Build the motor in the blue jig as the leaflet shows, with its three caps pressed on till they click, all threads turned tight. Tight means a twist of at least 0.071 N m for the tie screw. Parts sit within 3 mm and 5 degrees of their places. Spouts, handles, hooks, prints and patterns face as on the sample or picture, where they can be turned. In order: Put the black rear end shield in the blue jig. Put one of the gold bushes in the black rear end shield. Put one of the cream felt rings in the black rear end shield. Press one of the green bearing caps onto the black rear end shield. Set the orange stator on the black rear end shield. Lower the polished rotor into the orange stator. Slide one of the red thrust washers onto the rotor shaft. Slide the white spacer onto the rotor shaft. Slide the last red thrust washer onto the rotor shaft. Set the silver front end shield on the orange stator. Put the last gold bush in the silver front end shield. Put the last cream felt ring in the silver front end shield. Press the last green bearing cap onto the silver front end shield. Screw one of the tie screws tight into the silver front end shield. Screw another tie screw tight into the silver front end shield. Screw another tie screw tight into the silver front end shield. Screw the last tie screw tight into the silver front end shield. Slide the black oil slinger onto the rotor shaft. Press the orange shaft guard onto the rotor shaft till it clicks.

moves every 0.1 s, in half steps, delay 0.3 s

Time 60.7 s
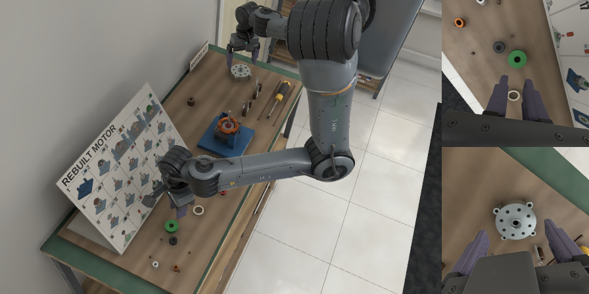C551 R535758558500600500595500532091e603687500 L485754389500600500447500585024e573684390

L463524416e450506476
L469520429
L476516450
L487510468
L495504487
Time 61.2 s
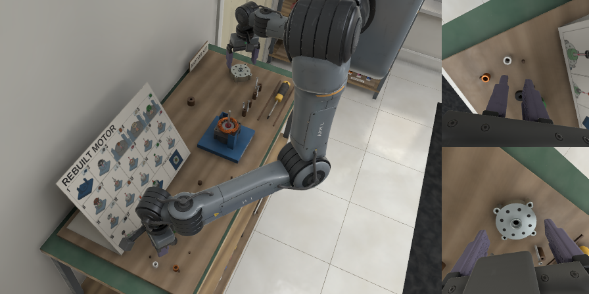C551 R535758558500600500595500532091e603687500 L475761365500600500447500585024e558687386

hold
hold
hold
L503518503
L505536503
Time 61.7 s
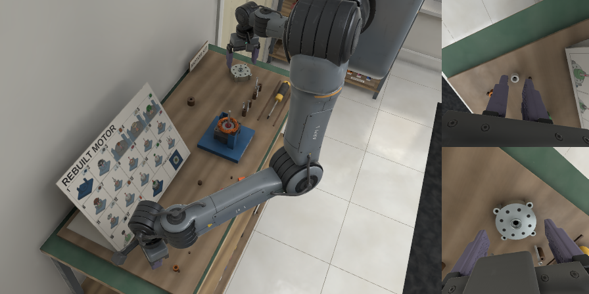C551 R535758558500600500595500532091e603687500 L472763359500600500447500585024e553687382

L504536501
L500524498
hold
L500502500
hold
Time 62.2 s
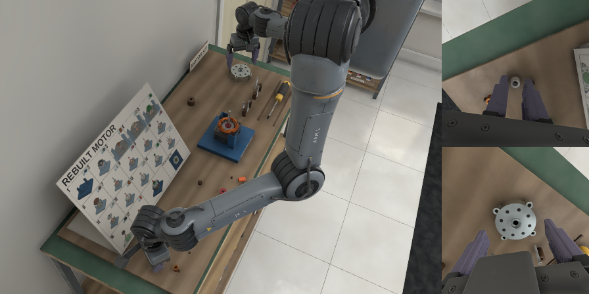C551 R535758558500600500595500532091e603687500 L473770359500600500447500585024e554686378

L502500500500500500484
hold
hold
hold
hold
hold
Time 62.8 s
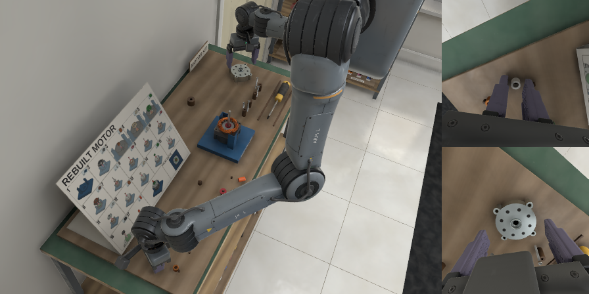C551 R535758558500600500595500532091e603687500 L473770359500600500447500585022e554686378

hold
L498500500500500500496
L498500500500500500504
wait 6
L503486507
L507472516
L516470536500502500500
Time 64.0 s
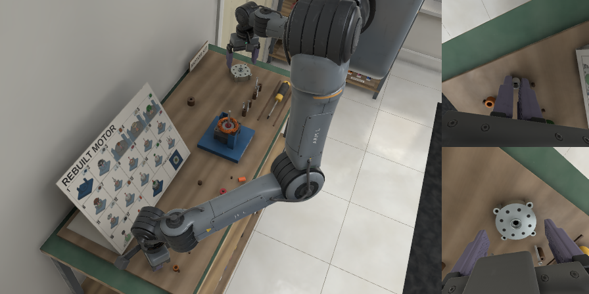C551 R535758558500600500595500532091e603687500 L473770359500600500447500585013e554686378

L524474557500504498500
L532472577500506498500
L538470586500506500500
L541468591500506500500
L541468591500506500500
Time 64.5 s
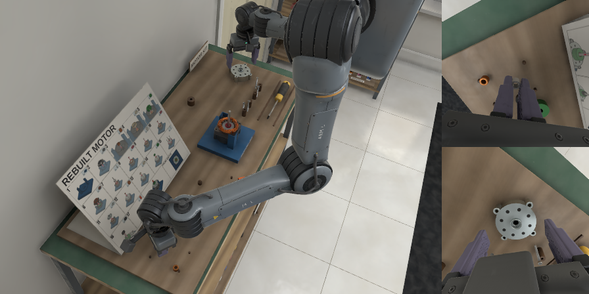C551 R535758558500600500595500532091e603687500 L477763369500600500449500586013e559686383

L537468592502506500500
L539468591502506498500
L539468593500506498500
L539468593500506500500
L539468591500506500500
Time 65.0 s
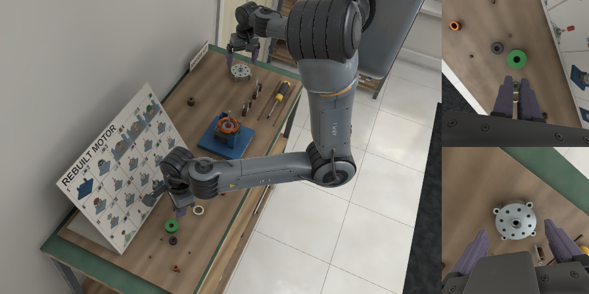C551 R535758558500600500595500532091e603687500 L488754394500600500454500589013e573684386

L539468591502506500500e506494473
L539468593502506500500e494498474
L539468591500506498500e482502480
L537468590500508498500e474508490
L539468593500508500500e469510501
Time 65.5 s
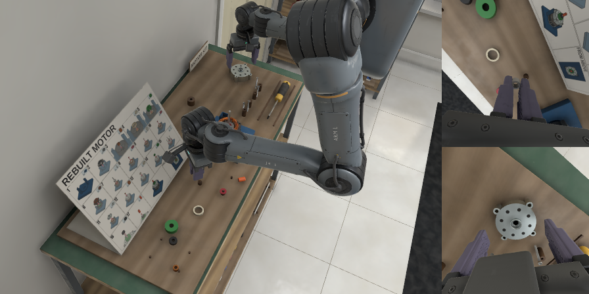C551 R535758558500600500595500532091e603687500 L499745419499600500459500591013e577681379

L539468593500506500500e465512511
L539468591500506498500
L539468591500506498500
L539468593502506500500
L538468588502506500500
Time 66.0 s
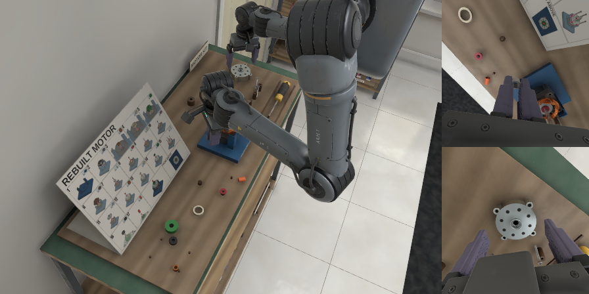C551 R535758558500600500595500532091e603687500 L509736444500600499465500594013e569683377

L535470582500506500500
L527478563
L519486543500502498500
L510492521
hold
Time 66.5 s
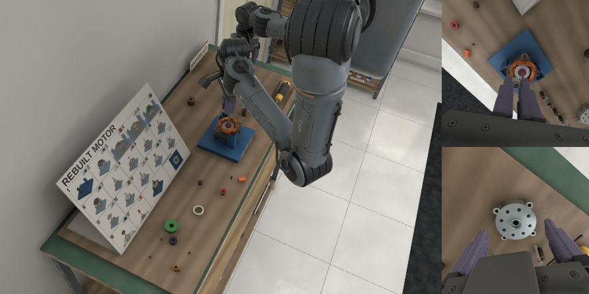C551 R535758558500600500595500532091e603687500 L520728468499600500470500595013e560686388

hold
hold
L500512500
L500524500
L500528500
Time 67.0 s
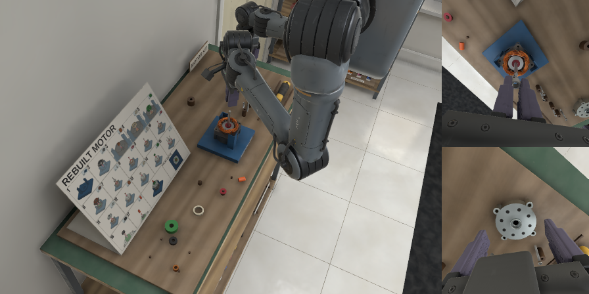C551 R535758558500600500595500532091e603687500 L521726472500600500471500596013e559687392

L502526502
L502524502
L500526500
L498536500
L500546500
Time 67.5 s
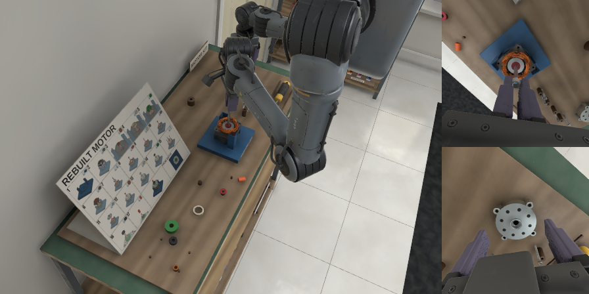C551 R535758558500600500595500532091e603687500 L522733472500600500471500596013e557687391

L500552500
L500554500
L500542500
L500528500
L500514500
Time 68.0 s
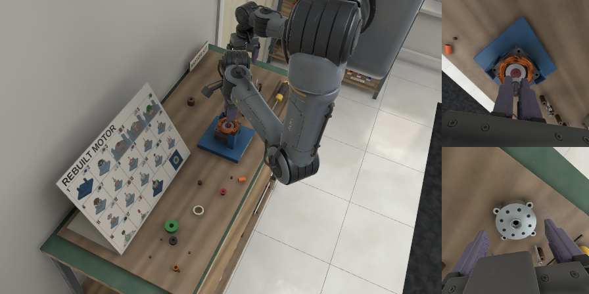C551 R535758558500600500595500532091e603687500 L521744472500600500471500596013e553687389

hold
hold
L500500500500500500510
L500500500500500500506
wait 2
L500496500
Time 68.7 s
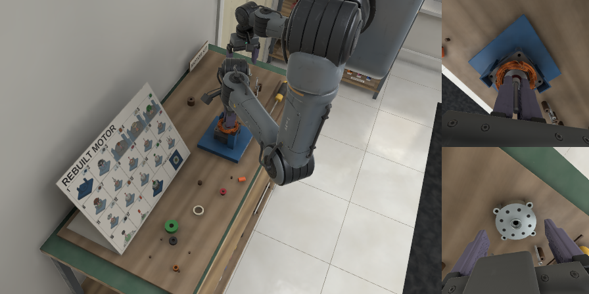C551 R535758558500600500595500532091e603687500 L521750472500600500471500596013e550687388

L500478500
L500458500
L502438500
L500426498
L499438485
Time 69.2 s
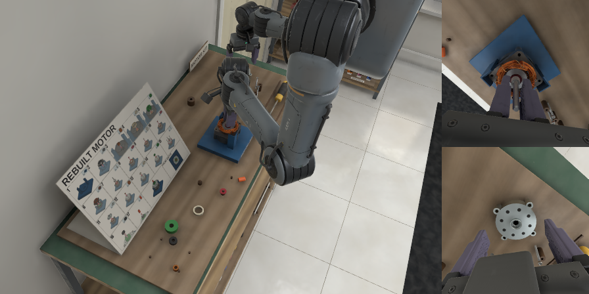C551 R535758558500600500595500532091e603687500 L521748472500600500470500596019e551687388

L499460467500500500513
L497482442
L495502423
L495524415
L495540413
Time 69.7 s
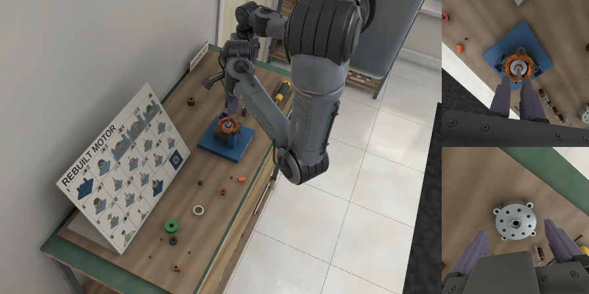C551 R535758558500600500595500532091e603687500 L521733470500600500470500596019e559686388

L495556415
L494566417
L494570417
L496568417
L496566419
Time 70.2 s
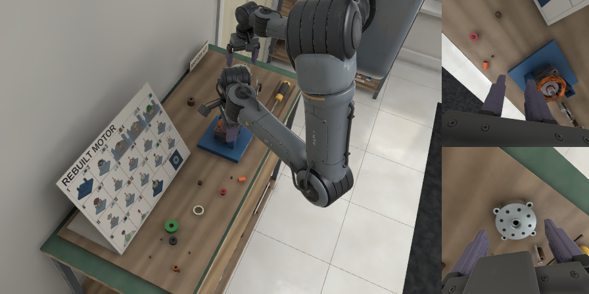C551 R535758558500600500595500532091e603687500 L520739446500600500471500596032e568683371

L494562425
L495548441e498484465
L497532460e501488478
L500516480
hold
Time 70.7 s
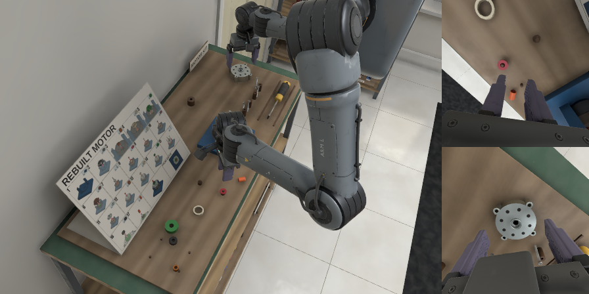C551 R535758558500600500595500532091e603687500 L519756426500600500471500596032e568677356

hold
L500500502
hold
hold
L502520502
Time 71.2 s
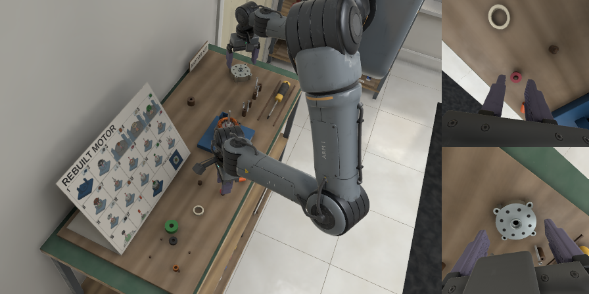C551 R535758558500600500595500532091e603687500 L518762419500600500471500596032e569675352

L502536502
L498534500
L498524500
L502514498
hold
hold
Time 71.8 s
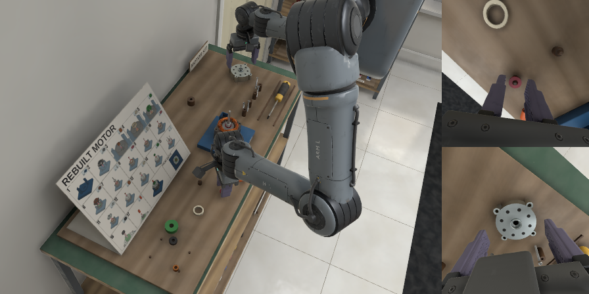C551 R535758558500600500595500532091e603687500 L518768419500600500471500596032e564676352

L500500502500500500484
hold
hold
hold
hold
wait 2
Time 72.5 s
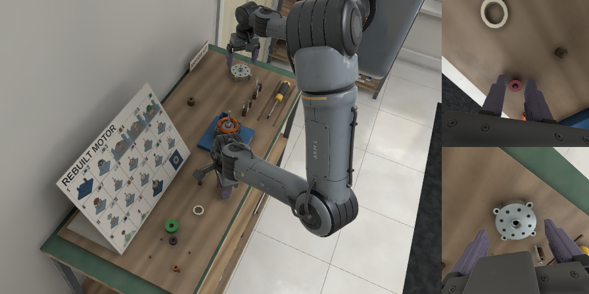C551 R535758558500600500595500532091e603687500 L518770419500600500471500596032e563676352

hold
L499480504500502500495
L502460511
L504450530500504500500
L507448553500508500500
L506442573500512500500
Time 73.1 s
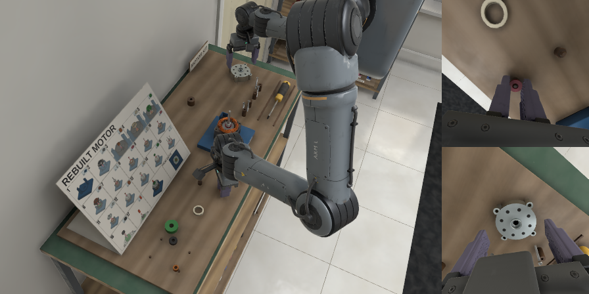C551 R535758558500600500595500532091e603687500 L518768419500600500471500596019e564676352

L508438584498514500500
L509436588498516500500
L509436588500516500500
L509436586500514500500
L509438586500514498500
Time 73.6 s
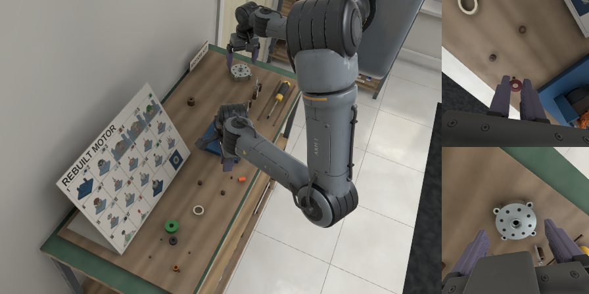C551 R535758558500600500595500532091e603687500 L520753434500600500480500598019e565680360

L509446588500516498500
L507456586500514500500
L505472569500512500500
L506488548500508500500
L505496526502504500500
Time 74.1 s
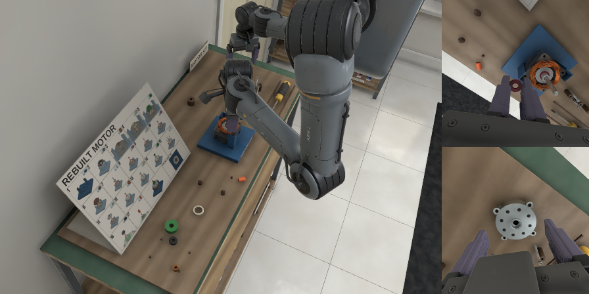C551 R535758558500600500595500532091e603687500 L522736459500600500494500600019e564685381

hold
L500500500500500500500
hold
hold
R500520500 L494504507
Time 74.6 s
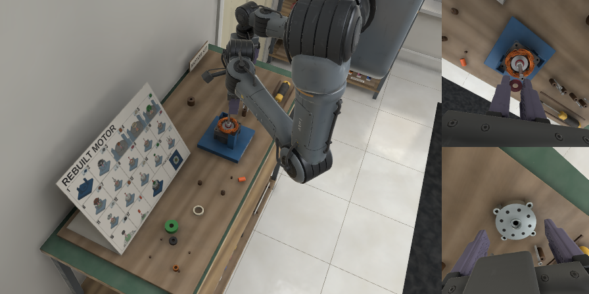C551 R535758558500600500595500532091e603687500 L523732470500600500501500600019e560686390

R502538498 L489510512
R500546500 L489514512
R500546500 L492516506
R500540500 L497520503
R500528498500500500474 L500524500
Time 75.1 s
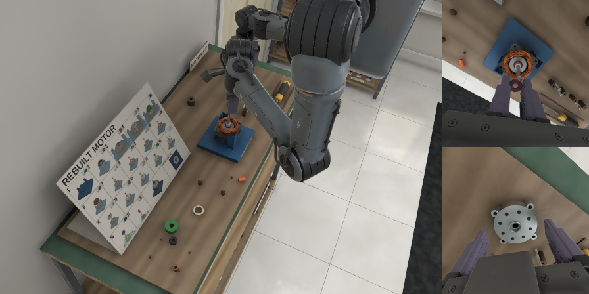C551 R535762557500600500595500532091e602687500 L522733471500600500500500600019e559686391

R500514500 L500532500
L498538500
L498544500
L500544500
L500534500
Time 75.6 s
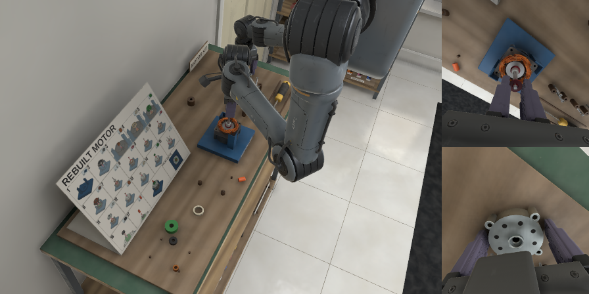C551 R535771557500600500595500532091e599687501 L521739472500600500500500600019e555687391

L500524500
hold
L500502500
hold
hold
